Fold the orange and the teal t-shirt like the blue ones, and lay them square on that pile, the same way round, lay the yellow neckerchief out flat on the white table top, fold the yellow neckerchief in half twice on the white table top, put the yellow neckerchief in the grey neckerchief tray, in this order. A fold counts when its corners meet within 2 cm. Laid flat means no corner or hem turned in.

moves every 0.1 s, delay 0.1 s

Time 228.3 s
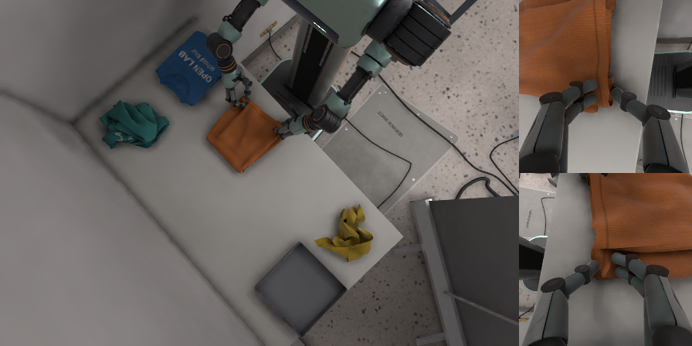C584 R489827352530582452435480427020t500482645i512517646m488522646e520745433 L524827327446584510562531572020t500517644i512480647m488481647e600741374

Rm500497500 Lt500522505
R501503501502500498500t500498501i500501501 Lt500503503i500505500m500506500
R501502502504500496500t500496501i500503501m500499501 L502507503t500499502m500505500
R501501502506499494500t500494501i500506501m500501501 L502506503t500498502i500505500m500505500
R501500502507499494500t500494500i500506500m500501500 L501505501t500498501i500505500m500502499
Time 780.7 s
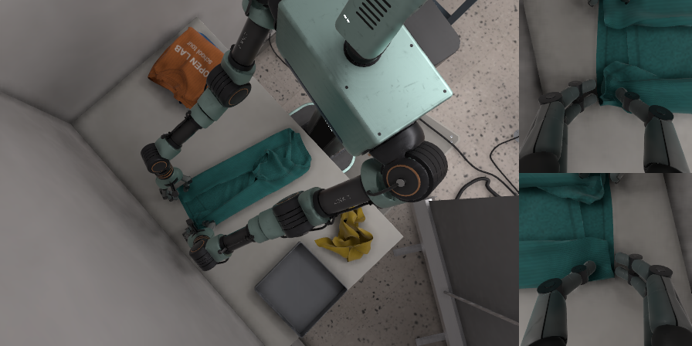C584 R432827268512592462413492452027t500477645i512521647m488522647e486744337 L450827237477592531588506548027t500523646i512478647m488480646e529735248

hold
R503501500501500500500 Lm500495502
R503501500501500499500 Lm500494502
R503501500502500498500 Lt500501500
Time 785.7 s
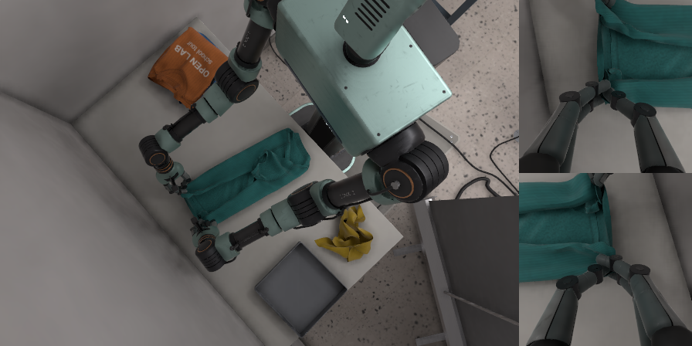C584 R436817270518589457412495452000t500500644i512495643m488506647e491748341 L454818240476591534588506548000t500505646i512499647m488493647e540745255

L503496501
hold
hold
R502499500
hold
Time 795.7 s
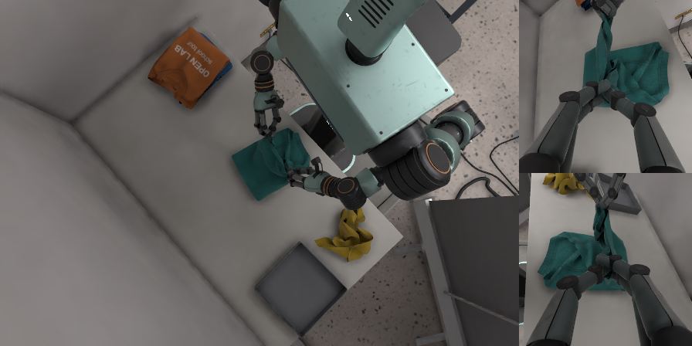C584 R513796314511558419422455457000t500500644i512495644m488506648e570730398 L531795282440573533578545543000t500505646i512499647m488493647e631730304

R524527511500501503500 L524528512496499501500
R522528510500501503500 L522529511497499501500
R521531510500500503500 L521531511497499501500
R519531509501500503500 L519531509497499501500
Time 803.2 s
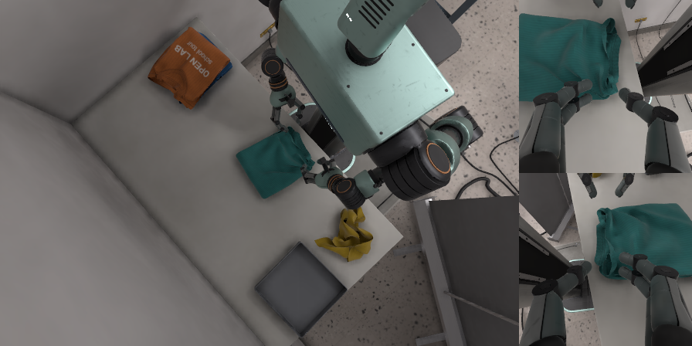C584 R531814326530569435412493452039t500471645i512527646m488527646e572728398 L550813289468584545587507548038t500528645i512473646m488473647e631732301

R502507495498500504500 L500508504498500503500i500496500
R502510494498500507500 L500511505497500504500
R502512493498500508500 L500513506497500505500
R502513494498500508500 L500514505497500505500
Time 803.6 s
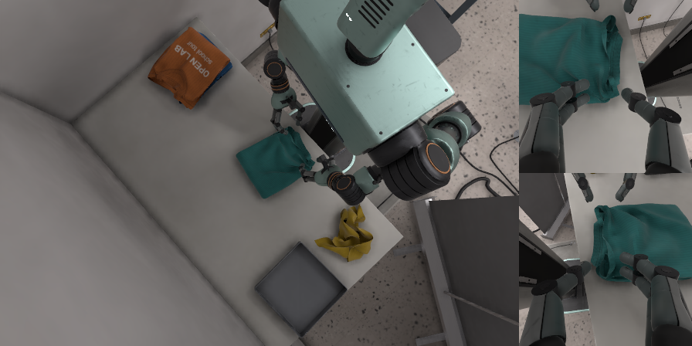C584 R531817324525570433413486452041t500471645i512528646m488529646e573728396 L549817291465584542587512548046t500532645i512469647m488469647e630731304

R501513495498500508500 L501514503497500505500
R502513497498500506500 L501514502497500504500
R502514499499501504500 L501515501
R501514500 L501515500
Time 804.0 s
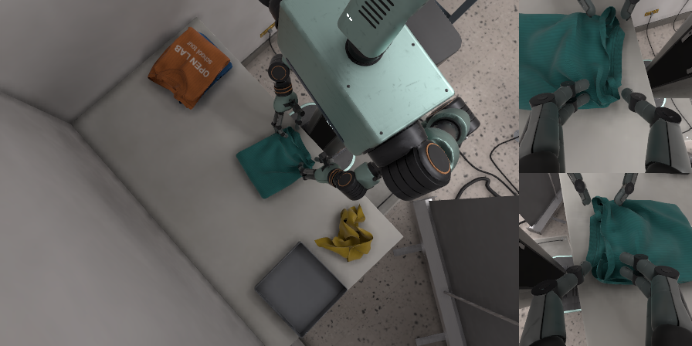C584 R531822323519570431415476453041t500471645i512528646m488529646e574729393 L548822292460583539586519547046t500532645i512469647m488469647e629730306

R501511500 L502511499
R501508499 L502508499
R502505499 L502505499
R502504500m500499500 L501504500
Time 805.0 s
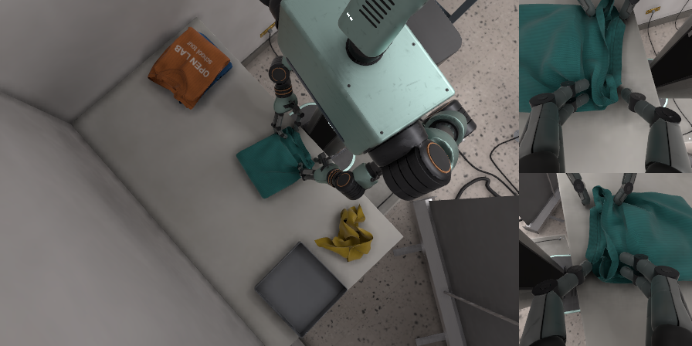C584 R531826323518570431415476454040t500472645i512528646m488529646e572731393 L548826292460583539586519547045t500531645i512469647m488468646e627732305

Lm500502500
Rm500498500 L501503499
Rt500497501
L502503499
Rt500496501
Lt500502500
hold
L502502499
Rm500498500 Lt500502501
Rm500498501 Lm500501501
hold
R502504499t500502501i500496500m500495500 Lt500497500i500504500m500505500
R501504499500499501500t500504500m500493499 L502503499499500501500t500495500i500505500m500506500
R501503499499499502500t500505500i500496500 L501503499499500502500t500494499
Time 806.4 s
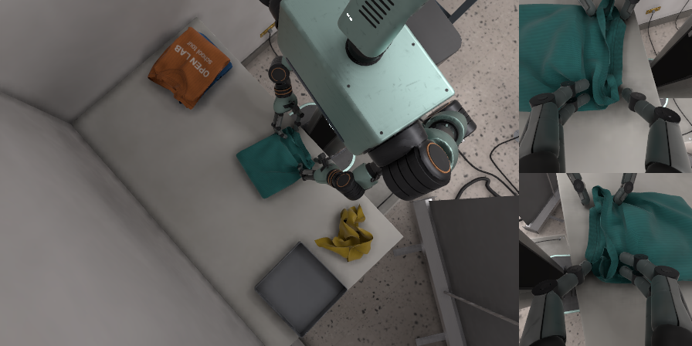C584 R531826323518570431415476454040t500471645i512528646m488528647e572731393 L548826292460583539586519547046t500532646i512469647m488470647e628732305

R500503498499500503500t500505500i500496500 L500503499499500502500t500494500i500505500m500506500
R500503498499500503500t500505500i500496500m500494500 L500502499499500502500t500495500i500505500m500506500
R500503498t500504500i500496500 L500502499499500502500t500495500i500505500m500506499
R500503499499500502500t500504500i500496500m500495500 L500502499499500502500t500495500i500505500m500506499
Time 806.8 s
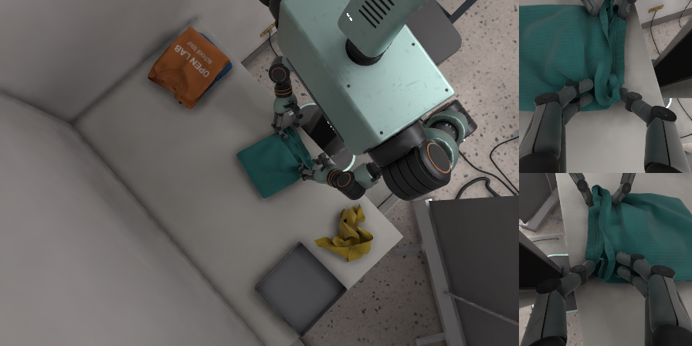C584 R530827323516569430415473454029t500477645i512523646m488524647e572731393 L548826291458583537585522547034t500525646i512475646m488474647e628732305

R500503499499500502500t500504500i500496500m500494499 L500502499t500495500i500505500m500506499
R500503499499500502500t500504500i500496500 L500503499499500501500t500495500i500505500m500505500
R500503498500500502500t500504500i500496500m500495500 L500503499499500502500t500495500i500505500m500505500
R501502498500500502500t500504500i500496500 L500502499499500502500t500495500i500505500m500505500
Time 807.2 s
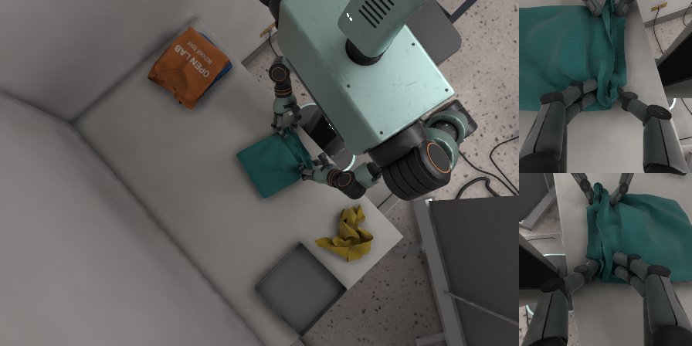C584 R529827322514568428416470454021t500482645i512518646m488521646e571731393 L547826291456582536585525546023t500520646i512481646m488478647e628732305

R501502499499500502500t500504500i500496500m500496500 L501502499500500502500t500495500i500505500m500505500
R500503498t500504500i500496500m500495500 L500503499500500502500t500495500i500505500m500505500
R500503498500500501500t500505500i500496500m500495500 L500503499499500501500t500495500i500505500m500505500
R500503498500500502500t500505500i500496500 L500503499499500501500t500494500i500505500m500506500
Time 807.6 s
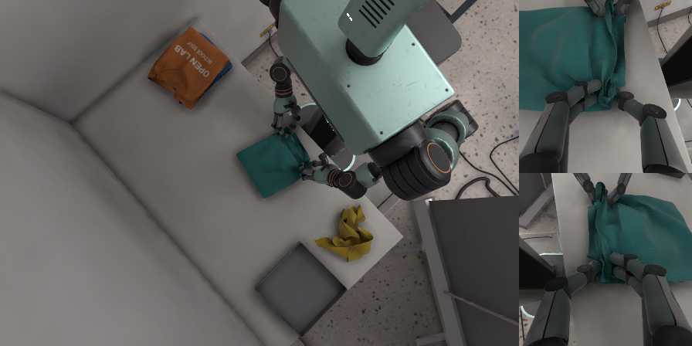C584 R529827322513568427417467455014t500485645i512514646m488518646e572731393 L546826291453581535584529546014t500515646i512486647m488481647e628732304

R500503498499500502500t500505500i500496500m500496500 L500503499499500502500t500494500i500505500
R500503498499500501500t500505500i500496500m500501500 L500503499t500494500i500505500m500506500
Rt500506499i500495500 Lt500493500i500505500m500500499
Rt500506499i500495500 L501503500500500500500t500493499i500506500
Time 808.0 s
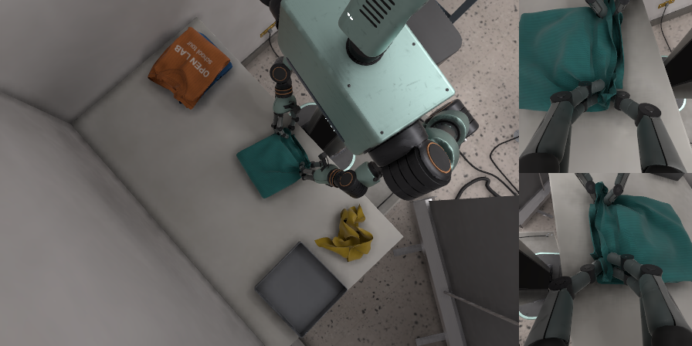C584 R528827321511567426418464455007t500489646i512510647m488516646e572731393 L546826290451580534583531546005t500510646i512491647m488484647e628731305

Rt500506499i500495500 L501503500t500492499i500506500
Rt500504499i500494499m500500501 Lt500497498i500508499
R501503498t500501499i500493499 Lt500490495i500508496m500505499
Ri500492499 Lt500479488i500517491m500514495
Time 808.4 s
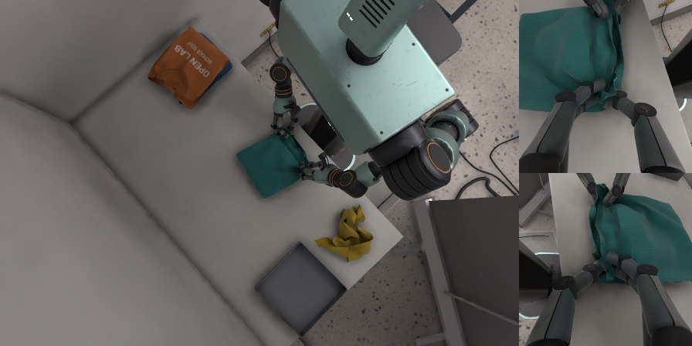C584 R528827321511567426418464455005t500492647i512508648m488519647e572731393 L546826290451580534583532545003t500508648i512493649m488483646e628731305

Rt500508497i500493497m500495499 Lt500469481i500524487m500522492
Rt500520490i500486492m500487495 Lt500468480i500526486m500522491
Rt500529483i500478487m500479492 Lm500516493
Rt500530481i500476486m500478491 L501502500t500470480
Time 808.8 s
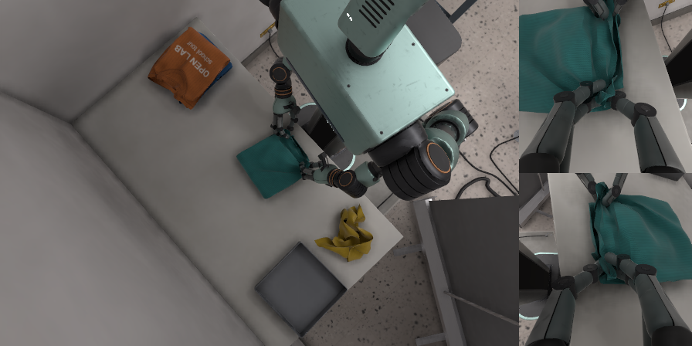C584 R528827321511567426418464456001t500494645i512507648m488517646e572731393 L545827290451580534583532546000t500505646i512492648m488492644e628732305

Rt500527482
Rt500526483
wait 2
R503501501 L501500499
R502498500501500498500i500475486 L501497499501500499500
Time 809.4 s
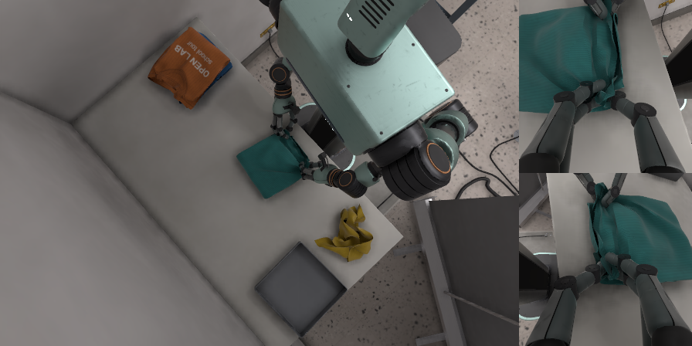C584 R528827321510567426418464456000t500496644i512507647m488514645e571731392 L545827290451580534583532546000t500505646i512492648m488492644e628732305

R501493500502500496500 L500492498502500498500
R500488499502499495500 L499487498503500497500
R499486498502499495500 L498485497503500497500
R498485498502500494500 L499485497503500497500
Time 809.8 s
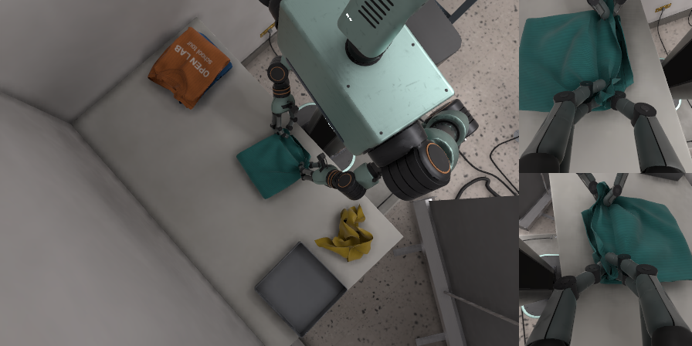C584 R527823321514568428417469454000t500496644i512507648m488512645e572731393 L545822290454581536584527546000t500505646i512492648m488492644e628731305

R498484498502500494500 L499485497503501497500
R499484499502500494500 L499485497503501497500
R499485499502500495500 L498485497503500497500
R499485499502499495500 L498486497503500497500i500526486
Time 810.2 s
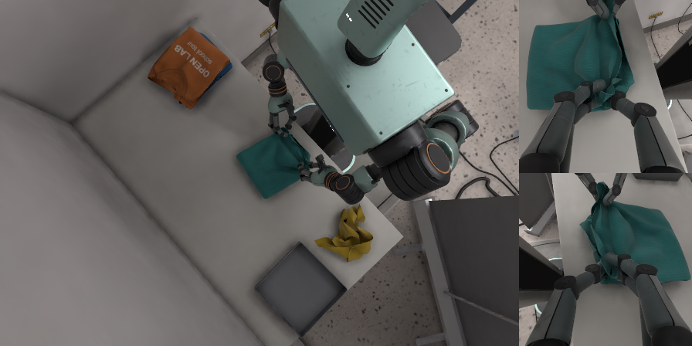C584 R526816320520568430414477454000t500496644i512507647m488512645e573730393 L543816289458581540586522547000t500505646i512492648m488492643e629731305

R499489498501499496500 L499489497502500497500
R500493498500500497500 L501494498
L501497499501500500500
hold
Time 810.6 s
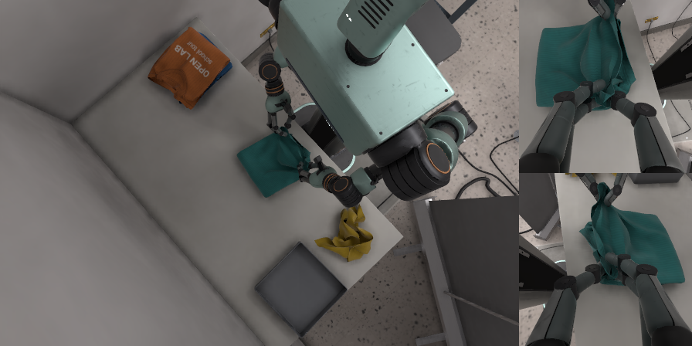C584 R525812320524568431414483453000t500496644i512507647m488512645e572730393 L543811288460582541586518547000t500505646i512492648m488493643e628732304

L502501499
hold
hold
hold
R502502500500500501500 L502503500
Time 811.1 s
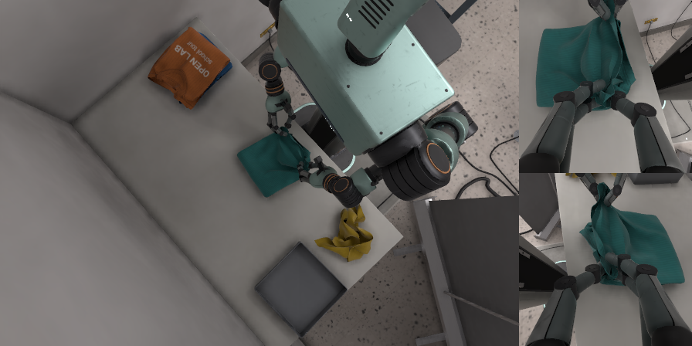C584 R525812320524568431414483453000t500496644i512507647m488512645e572730393 L543811288460581542586518548000t500505646i512492648m488493643e628732304

R502505500 L502506500
R504509500499500502500 L503511501498500501500
R504512500498500503500 L503514501497500502500
R504514501498500504500 L503516502
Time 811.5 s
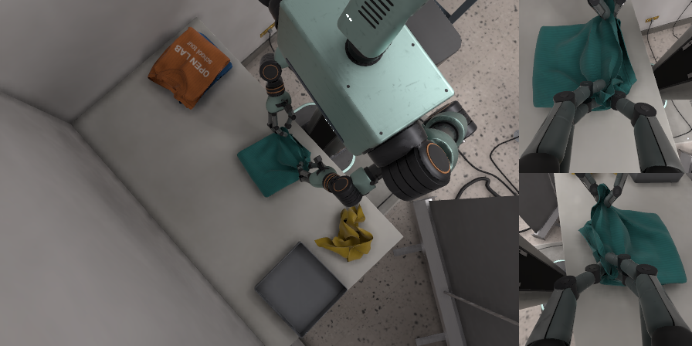C584 R526814320523568430414480453000t500496644i512507647m488512645e572730393 L543814289460582541586519547000t500505646i512492648m488493643e628732304

R504515501499500504500 L503516501498500502500
R504515500499500504500 L503517501497499502500
R504514500498500504500 L503516501497499502500
R503510500 L503513501
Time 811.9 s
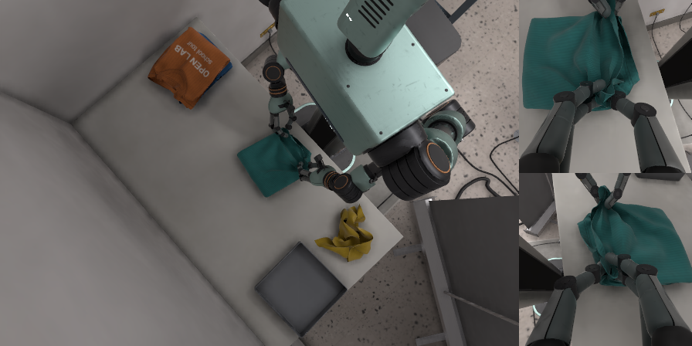C584 R527820321519567429415475453000t500496644i512507647m488512645e571731393 L543821289457582538585523547000t500505646i512492648m488493643e627732305

R502507500499500502500 L502509501499500501500
hold
R502502500
hold
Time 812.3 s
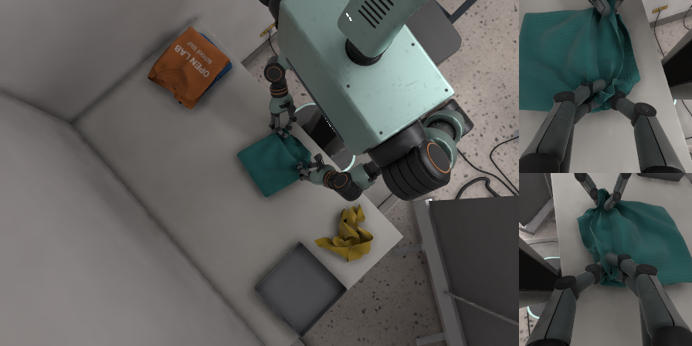C584 R527822321517567428416472454000t500496644i512507647m488512645e571732394 L543823290456582537585524547000t500505646i512492648m488493643e626733305

L502501499
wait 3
L502501500t500474483i500522488m500511495
L503501501t500493493i500506495m500499500
L504501502t500516499i500487499m500485503
L504502502t500524500i500480499m500480503
L504502501500500499500t500527501i500477500m500478503
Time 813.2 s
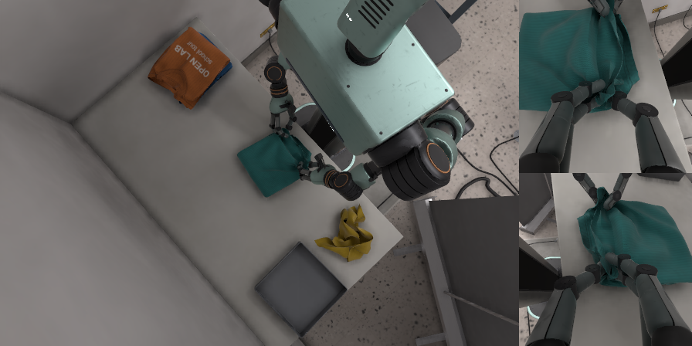C584 R527823321518567428416472454000t500496644i512507647m488512645e571732394 L544823290456582537585524547000t500507644i512491646m488490644e627732306

L504501501t500516500i500486500m500488501
L504501501t500505500i500495500m500495500
L503501502499500500500t500499500
L503502502t500497500i500502500m500503500
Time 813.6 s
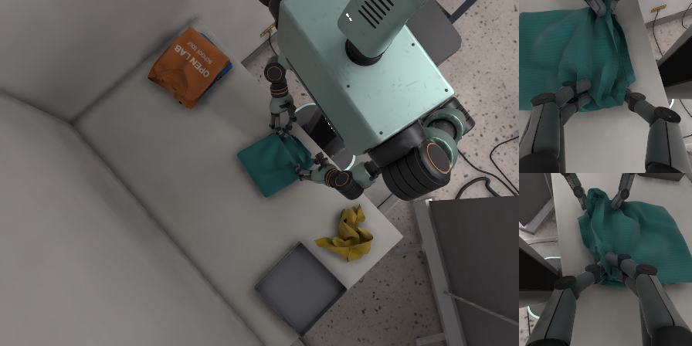C584 R527823321518567428416472454000t500496644i512507647m488512645e571732394 L545824291457583537585523547043t500531645i512471646m488471647e627732306

L503501502t500492498i500506499m500507499
L504502501t500487497i500510498m500511498
L504501501500500499500t500491498i500507499m500508499
Lt500496500
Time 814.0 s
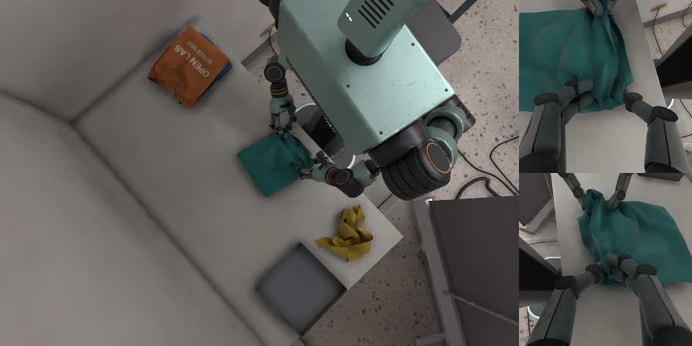C584 R527822321518567428416472454000t500496644i512507647m488512645e571732394 L546824292457583536585524547030t500524644i512476646m488477646e627731308

L502501500500500500500
Li500501501
Lt500502501i500500501m500500501
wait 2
Lt500501501
hold
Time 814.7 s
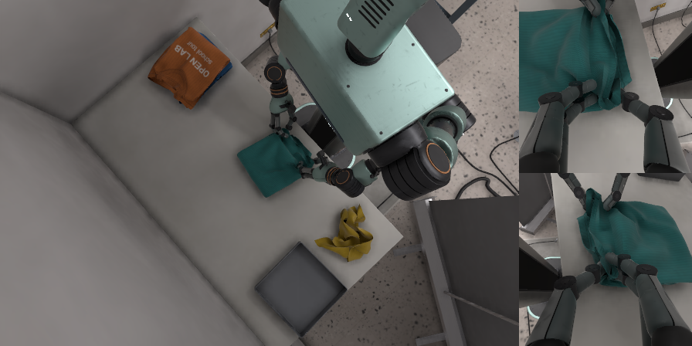C584 R527823321518567428416472454000t500496644i512507647m488512645e571732394 L546824292458583536585523547024t500522645i512480646m488481646e627731308

Lm500499500
Lt500503500i500497500m500497500
L503501500t500506500i500493500m500493500
Lt500509500i500491500m500490500
L503502500501500499500
L503502500
hold
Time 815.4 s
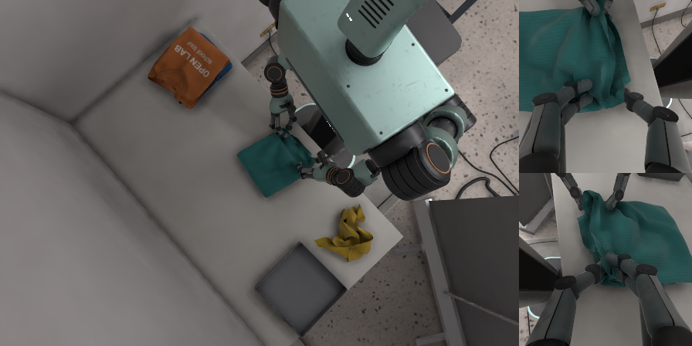C584 R527822321518567428416472454000t500496644i512507647m488512645e571732394 L547824292458583536585522547040t500529645i512472646m488473646e627731308

L503501500
hold
L502503499
L501505499
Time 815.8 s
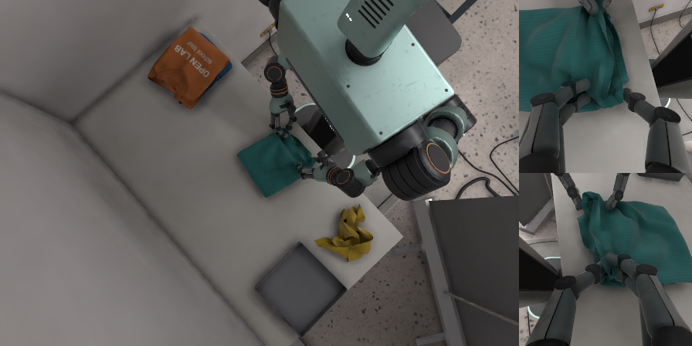C584 R527823321518567428416472454000t500496644i512507647m488512645e571732394 L547824293459584536586522547043t500531645i512471646m488470646e627731308

L501505499
L501505500
hold
hold
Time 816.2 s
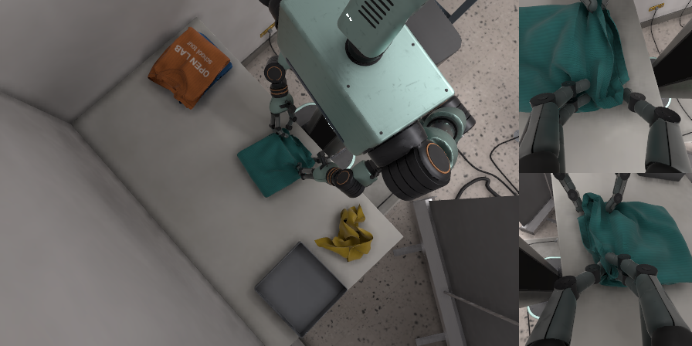C584 R527823321518567428416472454000t500496644i512507647m488512645e571732394 L547826292459584537586522547043t500531645i512470646m488470646e627731307

hold
hold
L501502500
L501503500m500499501
hold
hold
Lt500501501
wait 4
L500503500t500495500i500504500m500506499
L499503500499500501500m500506500
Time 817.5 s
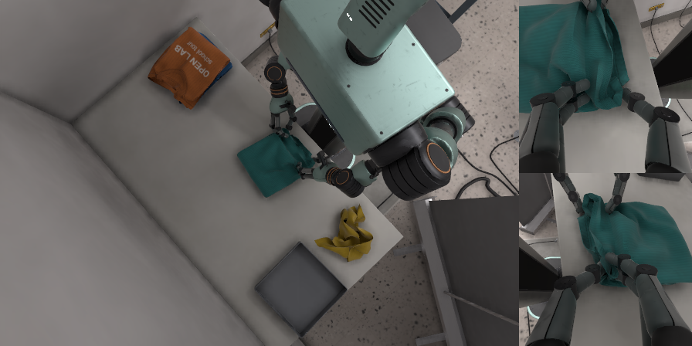C584 R527823321518567428416472454000t500496644i512507647m488512645e571732394 L547826293459584537586521547043t500530645i512470646m488470647e626732307

L498502500498500502500
L499502500498500503500t500495500i500504500m500505500
L499502500499500504500t500495500i500504501m500505500
L499502500499500504500t500495500m500505500
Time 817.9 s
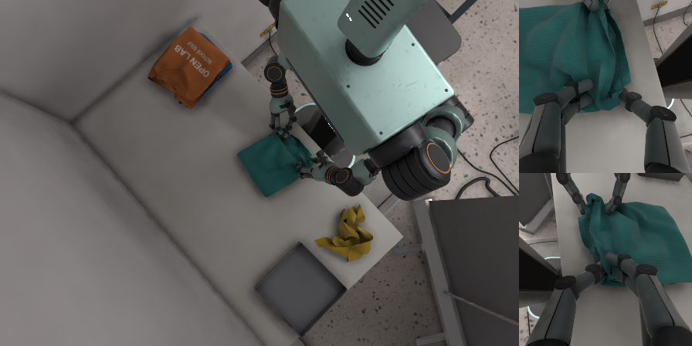C584 R527823321518567428416472454000t500496644i512507647m488512645e571732394 L546826293457583535585524547034t500525645i512474646m488475647e626731308

L499502500498500504500t500495500i500504500m500505500
L499502500498500504500t500495500i500505500m500505500
L500502499498500504500t500495500i500506500m500505500
L500502499497500505500t500495500m500505500
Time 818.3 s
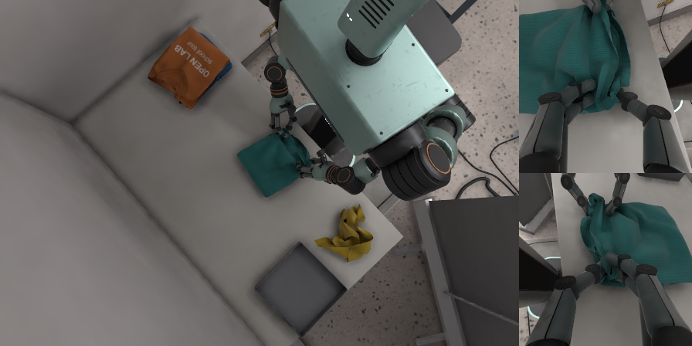C584 R527822321518567428416472454000t500496644i512507647m488512645e571732394 L545826293452582533583530546023t500519645i512479647m488479647e626731309

L500502499496500506500t500495500i500505500m500505500
L499502499497500507500t500495500i500506500m500505500
L499502499497500507500t500495500m500505500
L500502499496500508500t500495500i500506500m500505500
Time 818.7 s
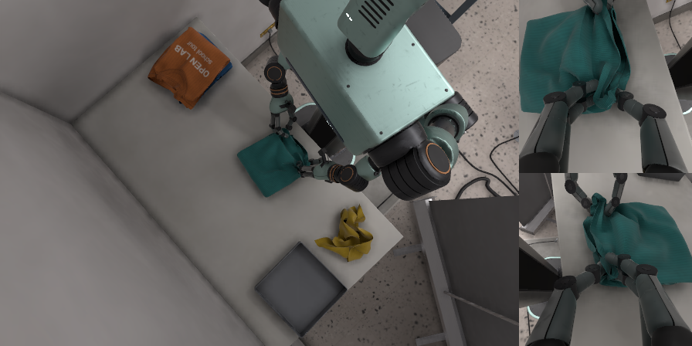C584 R527822321518567428416472454000t500496644i512507647m488512645e571732394 L544826292446579529581539544013t500514646i512485647m488484647e627729309

L500502499495500509500t500495500i500506500m500505500
L499502499495500509500t500494500i500506500m500505500
L500502499496500508500t500494500i500506500m500506500
L501502499496500507500t500493499i500507499m500507499
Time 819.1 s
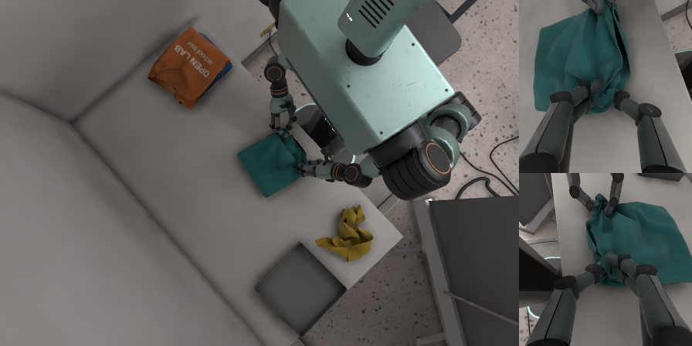C584 R527822321518567428416472454000t500496644i512507647m488512645e571732394 L543826292437574524575551541004t500510646i512490647m488487647e629728309

L501502500497500505500t500497499i500508499m500507499
L501502500499500503500i500509499m500508499
Lt500491496i500508497m500507497
L501503500t500479490i500515492m500515493
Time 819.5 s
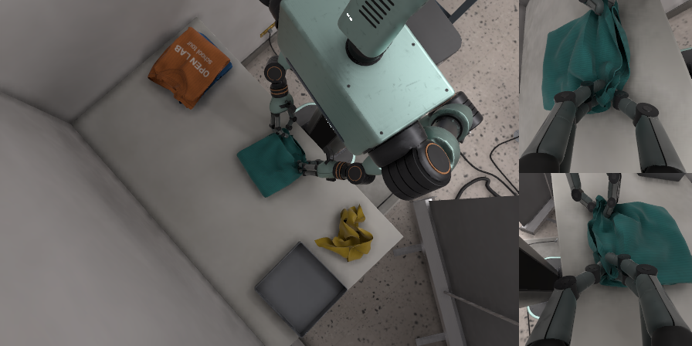C584 R527822321518567428416472454000t500496644i512507647m488512645e571732394 L543826292432570521572558539001t500510647i512493649m488490648e629728308

Lt500468481i500523486m500523487
Lt500467479i500525485m500525486
L501502500
L501503500
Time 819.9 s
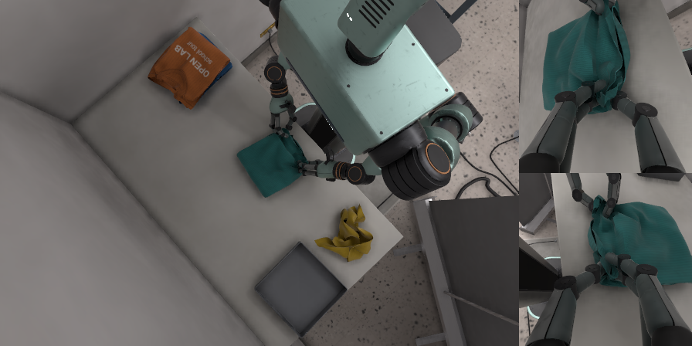C584 R527823321518567428416472454000t500496644i512507647m488512645e571732394 L542827292431570521571558539000t500506646i512494647m488492647e629728308

hold
Lm500523488
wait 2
R501499499 L501501500501500499500
R501497499500500499500 L501498499502500498500
R500494499 L501492498504501496500
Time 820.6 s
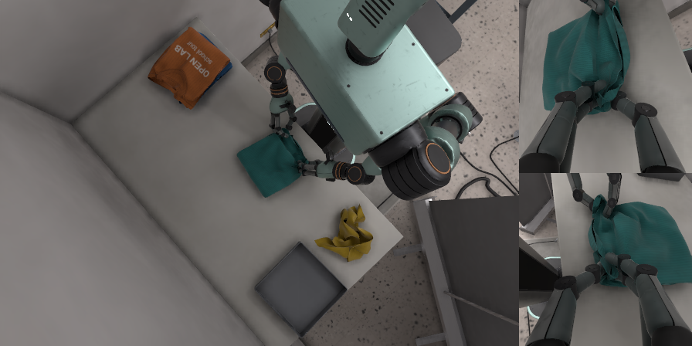C584 R527822321518567428416472454000t500496644i512507647m488512645e571732394 L542826292432570522571558539000t500506646i512494647m488492647e629728308

R499491499501500498500 L501487497505501494500
R499489498501500498500 L501485497506501493500
R499489498500500498500 L501484497506501492500
R499489499500500498500 L502485496506501493500
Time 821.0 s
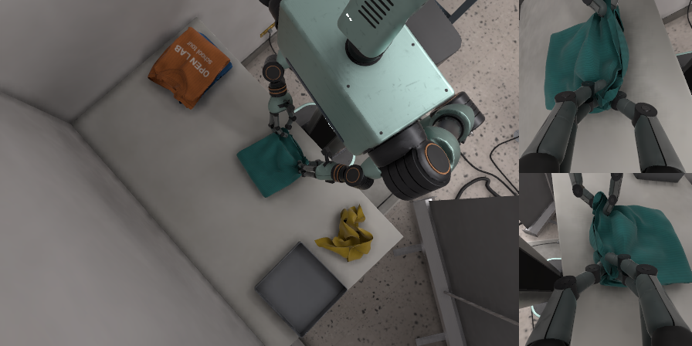C584 R526819321519567428415475454000t500496644i512507647m488512645e571731394 L542821291437573527576550542000t500506646i512494647m488493646e630727308

R499489499500500498500 L502485496506501493500
R499489498501500498500 L502484496506501493500
R499490498501499498500 L501485496506501493500
R500492499 L501489497505501495500
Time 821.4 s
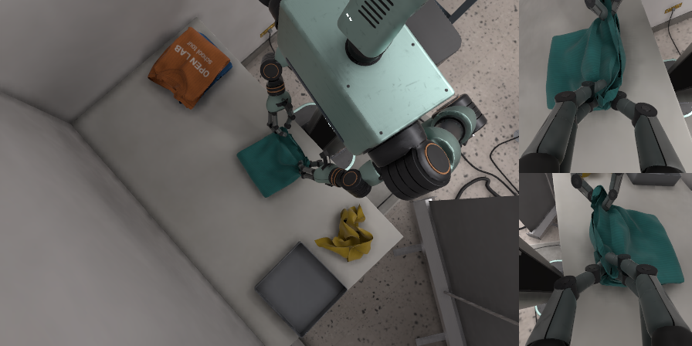C584 R525814320521567429414477453000t500496644i512507647m488512645e572730395 L542815290446577534581538545000t500506646i512494647m488493646e631727307

R500495499500500499500 L501494498503501497500
L502497499
hold
hold
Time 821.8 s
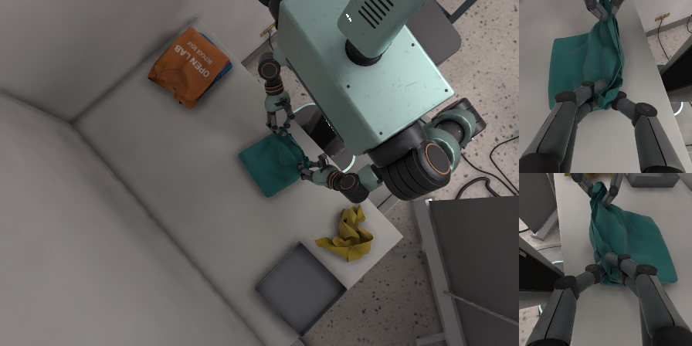C584 R524812320523567429414479453000t500496644i512507647m488512645e572730395 L542811289450578538584531545000t500506646i512494647m488493646e632728305

hold
hold
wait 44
B497497506
B491489520
